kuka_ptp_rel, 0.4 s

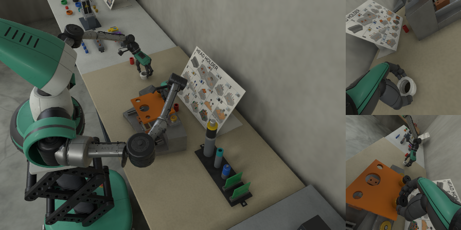R joints 95 23 -81 80 110 -68 -40, 511 48 223, 1 0 -100, -7 100 0, 26, tips 16 28 124, 24 67 125, 6 70 125, -9 40 61, -21 39 55. L joints 92 77 -111 67 141 -54 -83, 484 501 36, 0 0 -100, -65 76 0, 50, tips 15 -15 124, 25 -79 125, 6 -80 125, -10 -43 56, -22 -42 51. Torso joints 241. Base. Camera 277 -881 1168, 18 65 -74, 96 -28 -1

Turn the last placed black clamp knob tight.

R: PTP_REL {A1 7.42, A2 5.68, A3 -9.60, A4 17.10, A5 -24.19, A6 12.32, A7 55.82}
R: GRIP(9.9)
R: SET_thumb({thumb_x 1.1, thumb_y 10.9, thumb_z -6.1})
R: SET_index({index_x 0.1, index_y -6.5, index_z -2.1})
R: SET_middle({middle_x 0.3, middle_y -6.2, middle_z -3.1})
R: SET_ring({ring_x -0.9, ring_y 0.8, ring_z -3.1})
R: SET_little({little_x -0.9, little_y 1.1, little_z -2.8})
L: PTP_REL {A1 -0.29, A2 -0.31, A3 -0.05, A4 -0.39, A5 0.31, A6 0.04, A7 -0.25}
L: GRIP(34.8)
SET_torso({t1 1.1})
